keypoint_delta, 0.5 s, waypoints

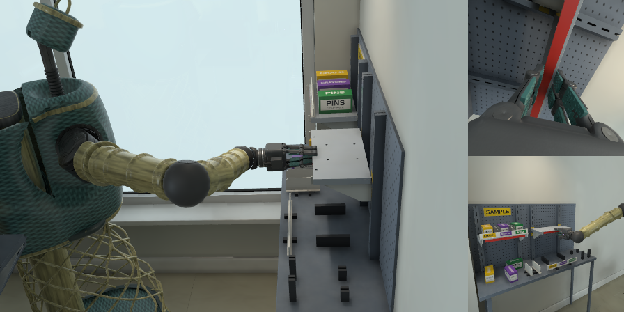R 174 843 1508, 99 -2 -10, -2 -100 0, 19. Base. Camera 1898, -4 48 88, 100 9 0

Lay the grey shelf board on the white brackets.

R501499499498529500500479500 B500500500
